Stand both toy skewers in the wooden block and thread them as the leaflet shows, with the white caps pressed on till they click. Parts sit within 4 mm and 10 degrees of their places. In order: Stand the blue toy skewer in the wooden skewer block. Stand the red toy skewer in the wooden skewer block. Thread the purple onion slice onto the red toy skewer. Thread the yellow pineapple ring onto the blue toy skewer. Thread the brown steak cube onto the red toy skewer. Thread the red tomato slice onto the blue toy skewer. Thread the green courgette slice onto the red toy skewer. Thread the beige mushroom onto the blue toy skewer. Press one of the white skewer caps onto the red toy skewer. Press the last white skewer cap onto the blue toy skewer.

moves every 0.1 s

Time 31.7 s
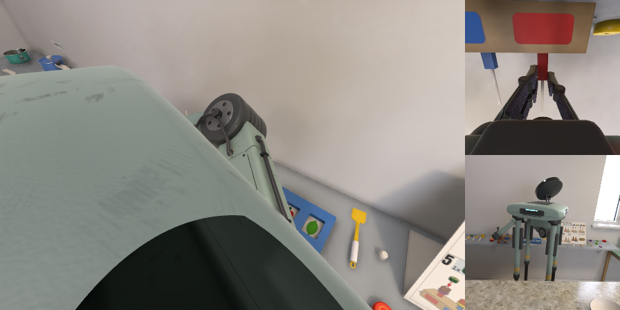C545 R461616391556512582417501556017e501560326

R500500500
hold
R500505500
R500509500
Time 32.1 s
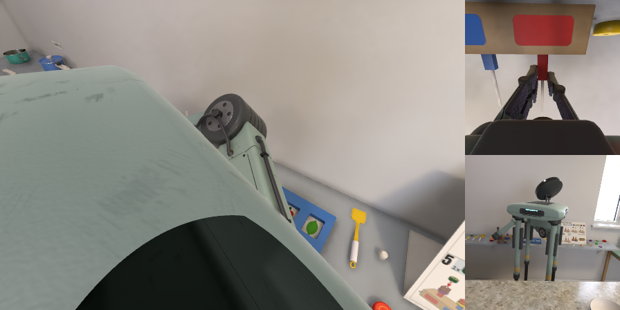C545 R461617391556512582417500556017e501560326

R500512500
R500511500
R500509500
R500506500
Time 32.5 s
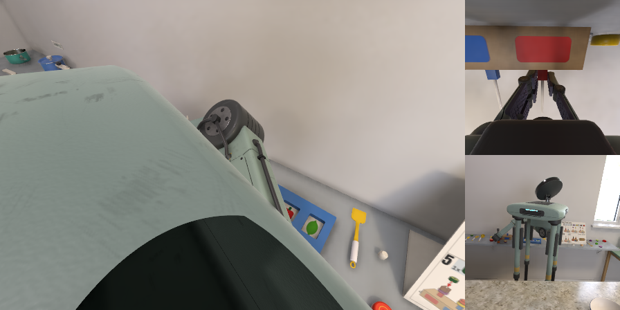C545 R461622391556512582417500556017e501563326

hold
hold
R500501500500500500537
hold
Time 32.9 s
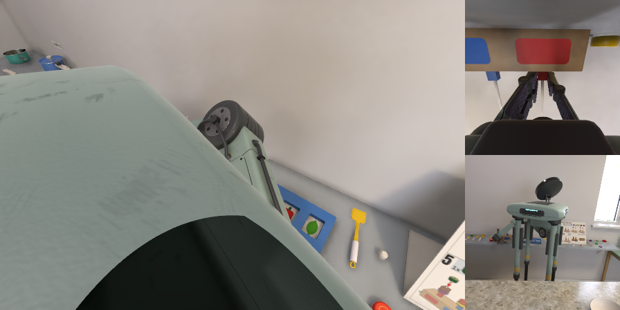C545 R461622391556512582417500556018e500563326

hold
hold
hold
hold
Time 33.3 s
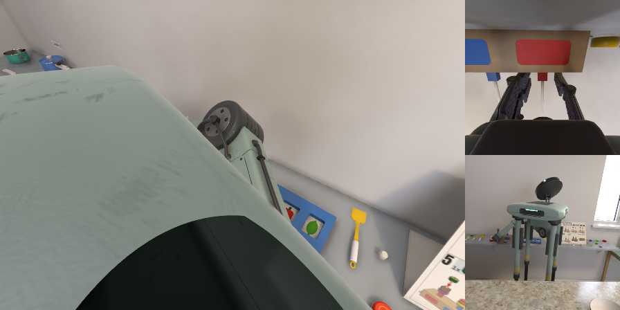C545 R461622391556512582417500556049e500564326

hold
hold
R499498499
R494493492
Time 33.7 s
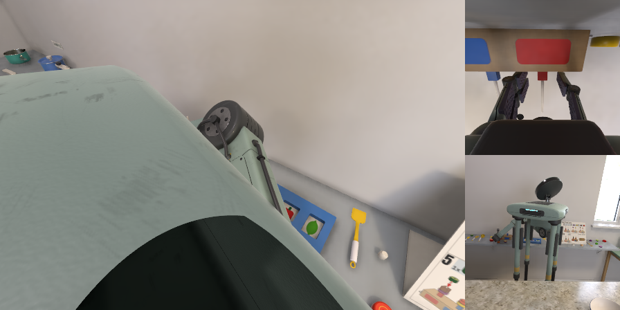C545 R461621391556512582417500556054e500563326

R489487483
R486485479e491489496
R489487481499500500500
R499491483495501500500
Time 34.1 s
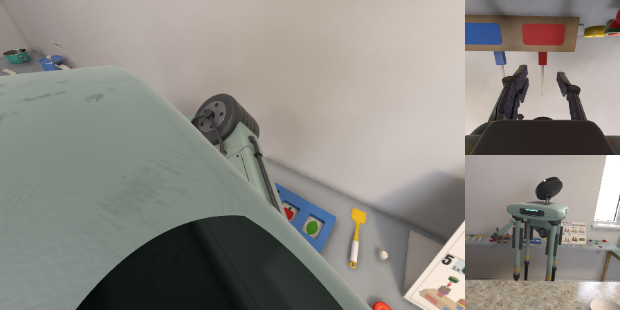C545 R456616383555513582417501556054e498560325

R511496482489501499500
R527498476481501499500
R538500470475501499500
R545500465471500499500
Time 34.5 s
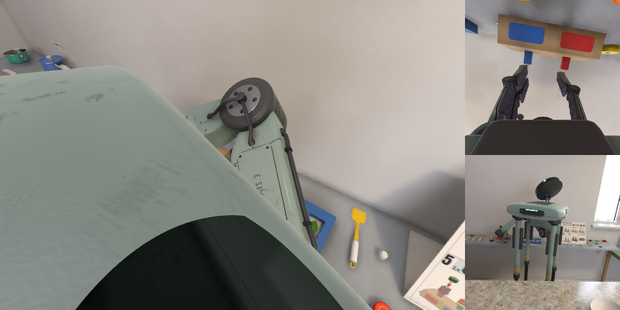C545 R467615372556534575417517554054e510552325

R546501464470499499500
R547500464470498499500e558476485
R547500464472498499500
R547500464472497500500
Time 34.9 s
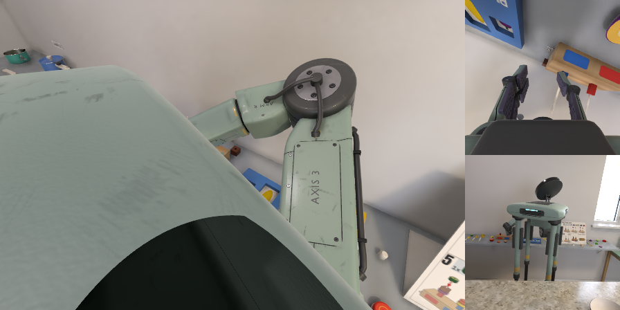C545 R486615357554561558416537539054e533543319

R548501463473496501500
R546501464474496502500e562502474
R547500463475496502500e564514473
R548500464475495502500e562514468
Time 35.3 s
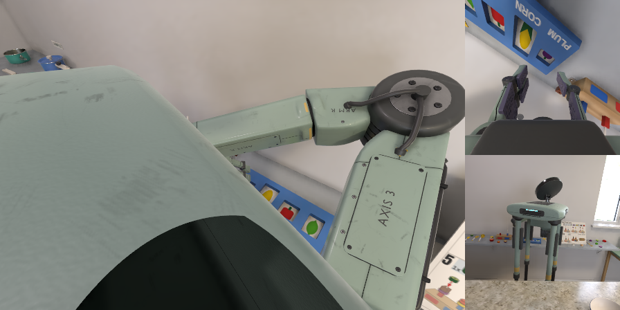C545 R505615342548579537412545518054e559543308

R547500465477495502500e555509463
R546499464479495503500e550508458
R547499463479495503500e549510454
R547499463480495503500e543503449
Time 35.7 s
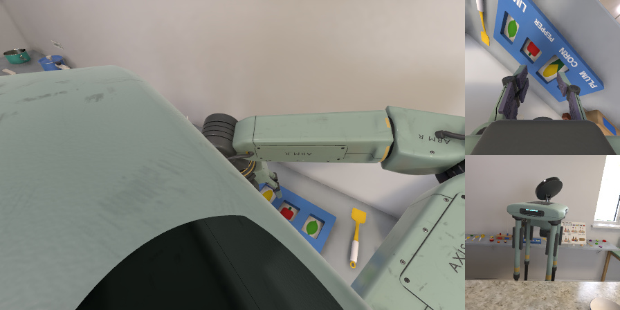C545 R523615328543589516410543498054e580546291

R546499463482495503500e537501445
R547498463483495504500
R547498463484495504500
R546498464485495504500
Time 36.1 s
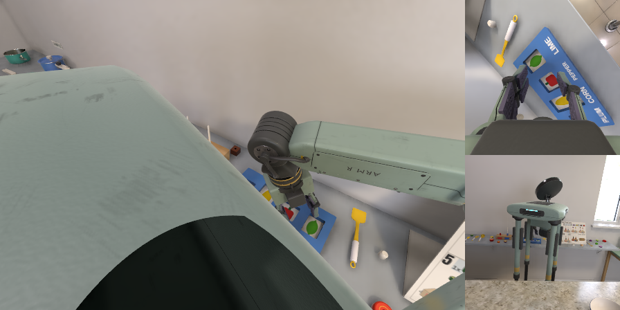C545 R542614313537593498409536481054e594548268

R546498463486495503500e519507440
R545498463487495503500e513501437
R546498463489495503500e503490433
R546498463489495503500e500493434
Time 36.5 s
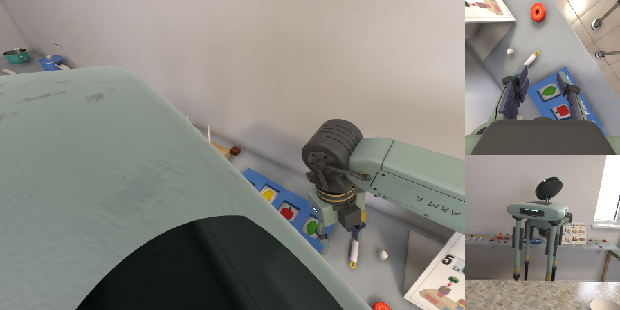C545 R561613297532593485409527469054e600550241

R546497463490495503500
R545498464491495503500e493501440
R546498463492495503500e485493442
R546498463492495503500e484496446
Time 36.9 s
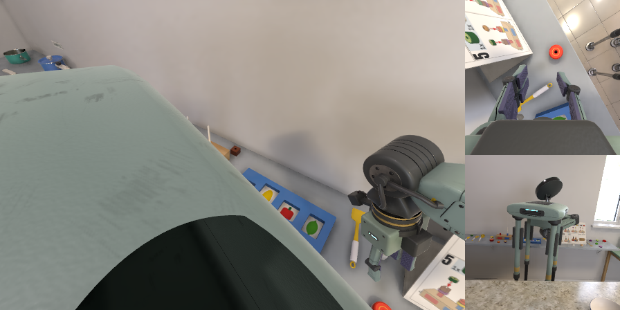C545 R580612282529593476410518460054e596549216

R545498464493495503500
R544499464494494502500e481500456
R545499464495494502500e476491460
R545498464495494502500
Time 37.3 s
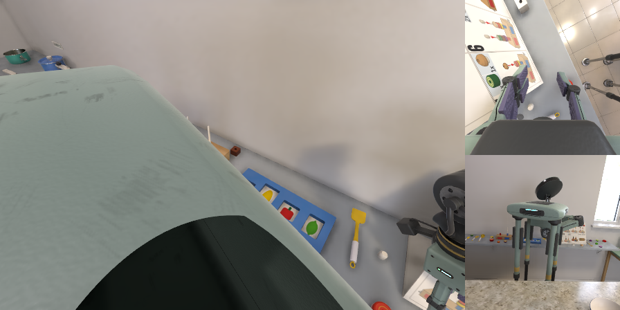C545 R598612267527592471413510451054e589549197

R546498463495494502500
R545500463496494502500
R544500464497494502500
R545500464497493501500
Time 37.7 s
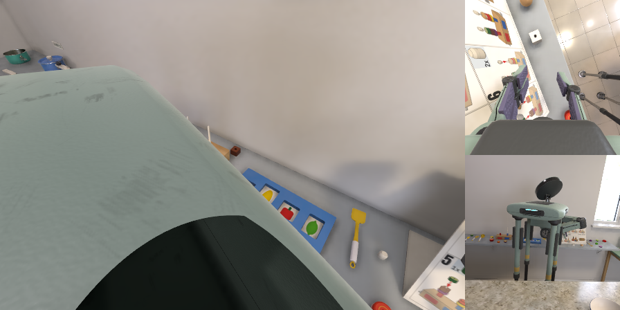C545 R616612252526591469417504444054e581551184

R545501464498493501500
R545501464498492501500
R545501464499492501500
R546502463499492501500
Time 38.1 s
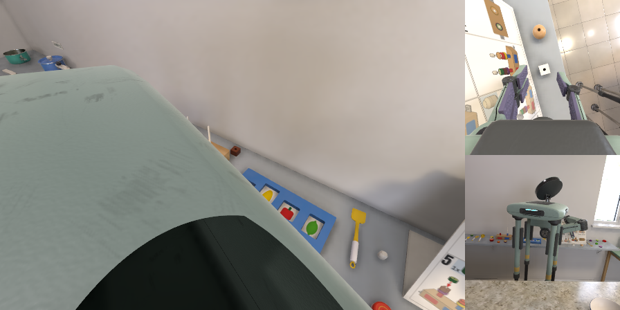C545 R634612237526592470424500435054e575554177

R544502464499492501500
R544502464499491501500
R545503464500491501500e498512494
R545503465500491501500e501512497
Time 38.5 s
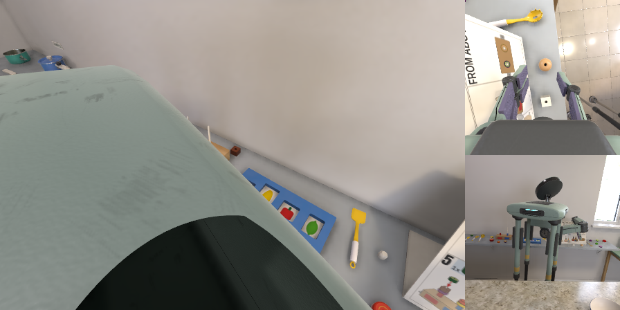C545 R652613221527592472432498427054e573557173

R545504465500491501500e503512499
R545503465500491500500
R545504464501491500500
R545504464501490500500
